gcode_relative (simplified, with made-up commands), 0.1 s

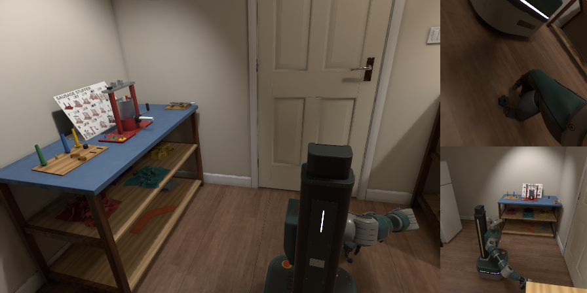R 451 -235 60, 0 0 -100, -59 81 0, 30, tips 15 16 125, 15 78 125, 6 44 74, -10 40 66, -21 39 60. Base. Camera -831 58 1349, 85 31 -43, 32 -95 -7

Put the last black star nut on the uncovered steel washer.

G91 G1 X0.5 Y-0.2 Z0.0 A0.0 B0.0 C0.0 S29.3
